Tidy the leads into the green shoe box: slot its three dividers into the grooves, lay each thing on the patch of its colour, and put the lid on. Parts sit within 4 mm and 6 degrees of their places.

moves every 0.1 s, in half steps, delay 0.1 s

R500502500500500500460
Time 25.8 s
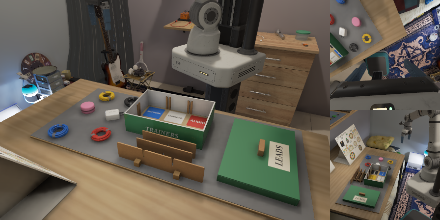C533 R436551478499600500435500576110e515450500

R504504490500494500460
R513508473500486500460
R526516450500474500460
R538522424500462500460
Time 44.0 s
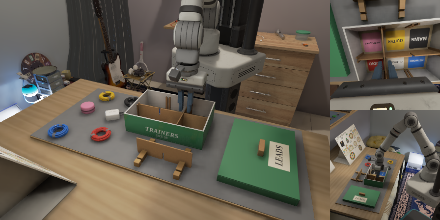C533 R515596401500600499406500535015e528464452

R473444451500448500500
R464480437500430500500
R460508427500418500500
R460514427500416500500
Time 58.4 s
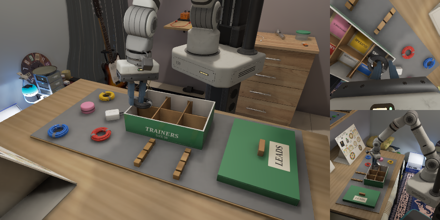C533 R477589396487599494410486459020e514465455

R500568500
R500564500
R500552500
R500538500
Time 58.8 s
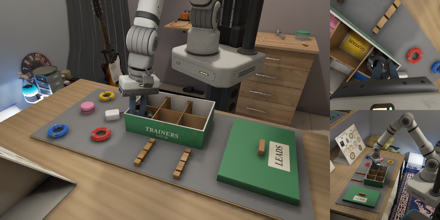C533 R477603396487599494410486460020e510472447

R501526501
R501514501
hold
hold
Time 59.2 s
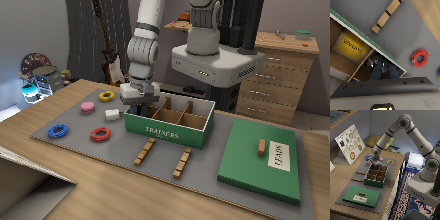C533 R477607396487599493410486460020e509474446

R500504500500502500510
R500504500500502500503
hold
R500502500501500501497
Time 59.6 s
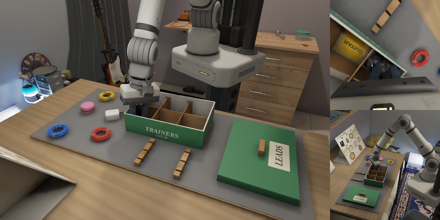C533 R477607396487599494409486460029e509474446

hold
hold
R500502500500498500497
hold
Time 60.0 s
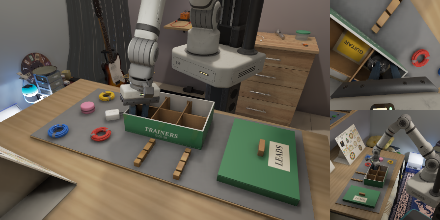C533 R477607396487599494409486460026e509474445

hold
hold
R500474500
R500442500
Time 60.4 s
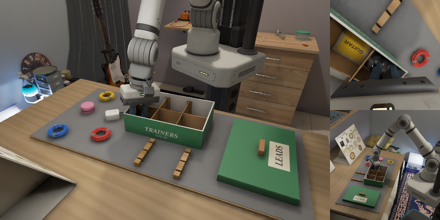C533 R477607396487599494410486460023e509474445

R494406500
R480394500499498499507
R438420496501490496500
R393466495504482493500
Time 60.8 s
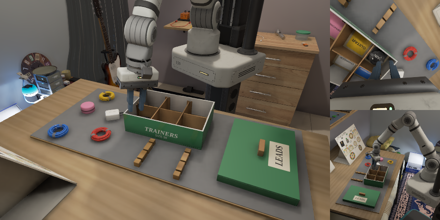C533 R476591395487599494410486459023e513466454

R364504492506478492500
R357516493504478490500
R361516495506478492500
R361516495504478493500
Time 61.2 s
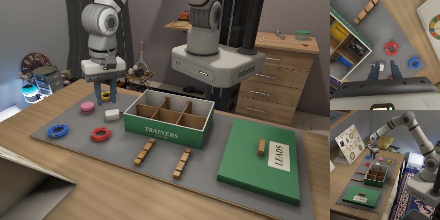C533 R449588394495600496417493445030e495476453

R371516494506480494500
R388514497504482496500
R421510496503486497500
R451508498501492499500
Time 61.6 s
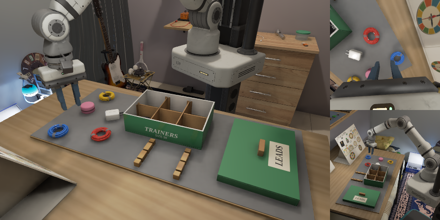C533 R426590393499600499424499435030e484487451

R477504500
hold
hold
hold
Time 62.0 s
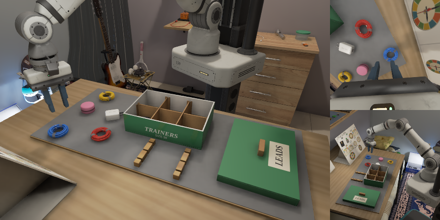C533 R419591393500600500426500433030e480492450

hold
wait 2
R499522499500498500500
R500544497
R500564497501496499500
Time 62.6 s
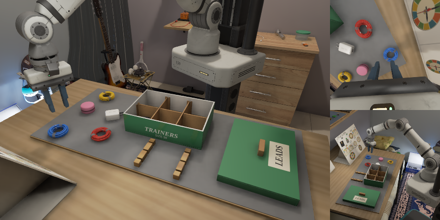C533 R420591393500600499426499432030e480492450

R500568497
R499560499
R499548499500498500500
R500536500
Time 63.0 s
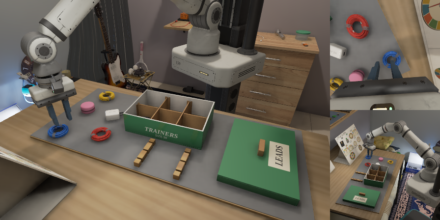C533 R419604392500600500428500431030e477499447

R500530500
R500520500
hold
R500502500
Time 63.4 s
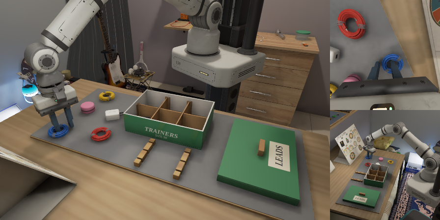C533 R419610392501600500428501430030e475503446

R501502501500500500484
hold
hold
R500500500
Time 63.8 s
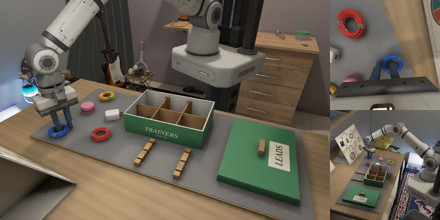C533 R419610392501600500428501430020e475503446

hold
hold
R500472500
R500440500
R503398503
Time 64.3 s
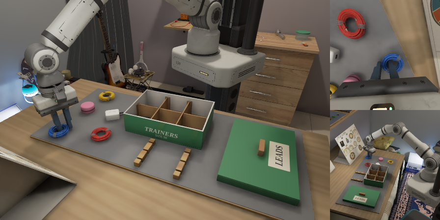C533 R419609392501600500428501430020e476502446

R514384509500494500500
R553402524501472499500
R597444540504450496500
R628482552507434496500
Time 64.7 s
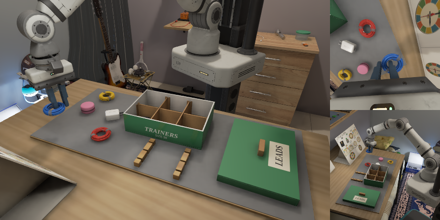C533 R423588394500600500433500425020e482488451

R638502556507430496500
R639510560509428497500
R639510560509428497500
R638510559507428499500
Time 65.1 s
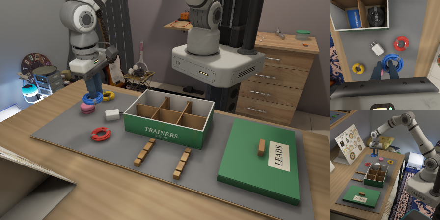C533 R453586406500600506480506402020e500469458

R635512556507428499500
R622510552508434500500
R604508544507444502500
R574506531506462500500
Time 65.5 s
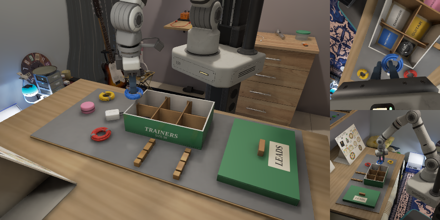C533 R476588416496599510523511403020e511462462

R548506521503476500500
R520504509501488499500
hold
R500502500
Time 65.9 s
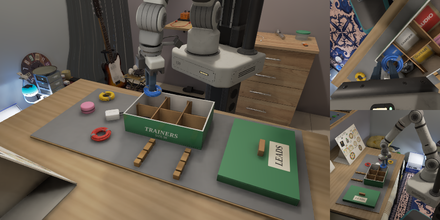C533 R487589421494599512542514410020e518459464

hold
hold
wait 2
R499520499500502500508
R499540499500504500500
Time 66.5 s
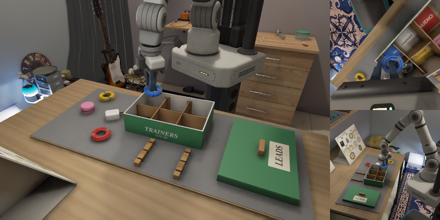C533 R487589421494599512542513410020e518459464

R499562499
R500568500
R500564500
R500552500
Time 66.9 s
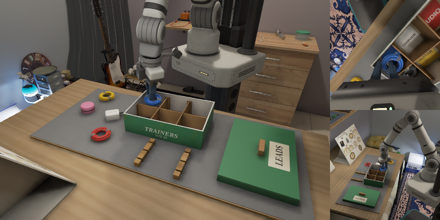C533 R487599421494599512540514410020e514464457

R500538500
R500528500
R500516500
hold
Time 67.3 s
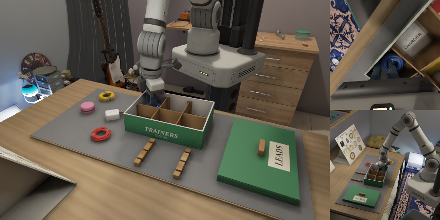C533 R487607421494599512540514410020e511469452

hold
R501502501500500500510
R501502501500500500503
hold
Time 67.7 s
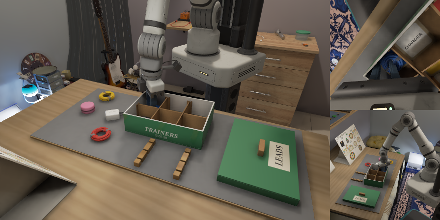C533 R487608421494599512541513410028e510469451

R500502500500500500497
hold
hold
hold
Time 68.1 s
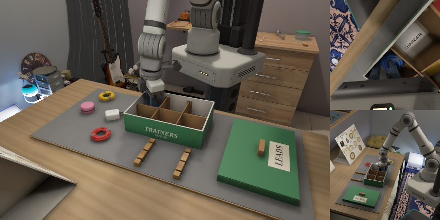C533 R487608421494599512541513410027e510469451

R500502500500500500497
hold
hold
hold
R500472500
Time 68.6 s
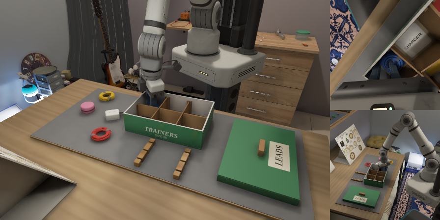C533 R487608421494599512541513410024e510469451

R497440500
R493402498
R479392493499504499524
R437424478493514496500
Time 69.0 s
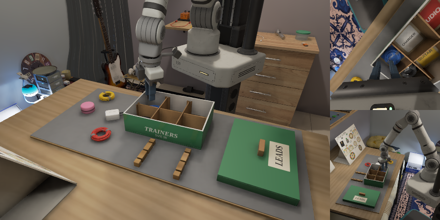C533 R485591420494599512540513409024e516460462

R395476463487522496500
R372514457486526494500
R381524457487524496500
R410520470489518497500
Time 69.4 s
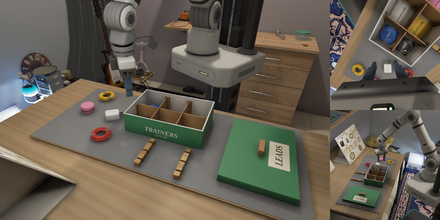C533 R466588413499600504527505404048e508463462

R438516479492512500500
R469510488
hold
R500502500
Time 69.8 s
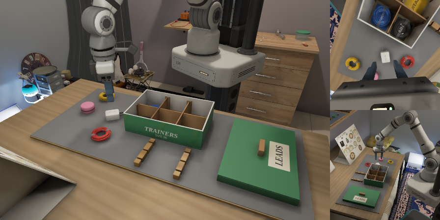C533 R455591410500600500520500402048e499469460

hold
hold
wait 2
R499524499500498500500
R497548500500494500500
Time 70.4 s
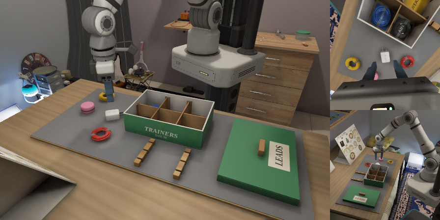C533 R455591410500600500520500402048e499469460

R497562500501492499500
R497560500500492500500
R500552500
R500544500
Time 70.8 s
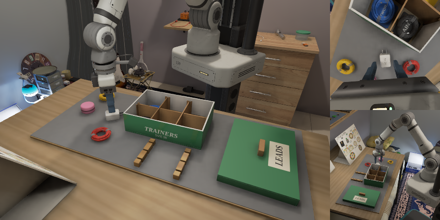C533 R454602410500600500525500403048e495474456

R500536500
R501534501
R500522500
hold
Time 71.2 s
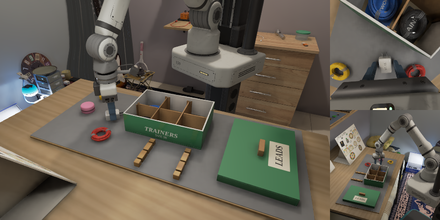C533 R454609410500600500525500403048e492478453

hold
R501500501500498500480
hold
R500502500500500500500
hold
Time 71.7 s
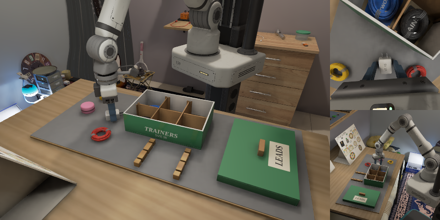C533 R454609410500600500526500403044e492479452

hold
hold
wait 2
R500478500
R500448500
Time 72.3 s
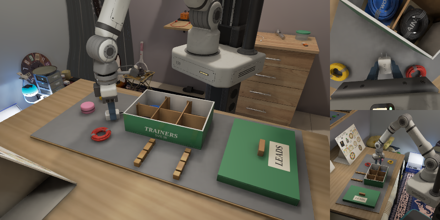C533 R454609410500600500525500403033e492479452

R501412501
R510396502500502500500
R544408499500516500500
R583438500501530499500
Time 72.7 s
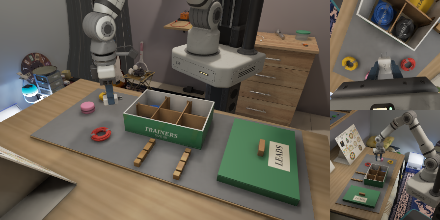C533 R456591410500600500524500403033e498470458

R616474502501540499500
R629498501500544500500
R634512501500546500500
R633514499500544500500
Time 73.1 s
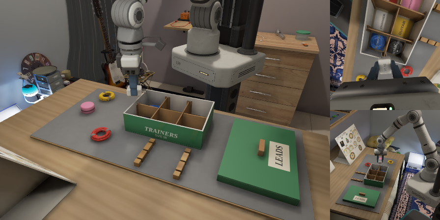C533 R479586410499600500496500400033e511462463

R620514501500542497500
R603512500499536499500
R574510501499526499500
R548506501500518500500
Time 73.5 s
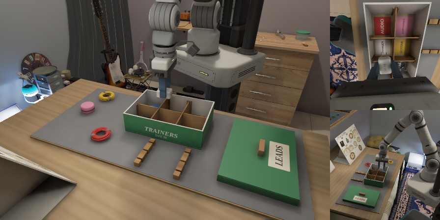C533 R502589410500600499470499405033e522458463

R523504500
R508502500
hold
hold
hold
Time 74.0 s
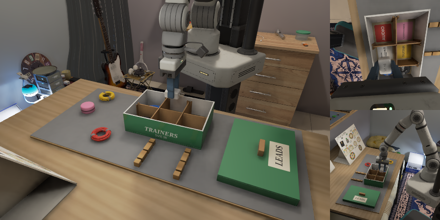C533 R506589410500600500464500407033e525458463

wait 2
R499520499500500500508
R499542499
R500562500
R500570500499500499500
R501564501
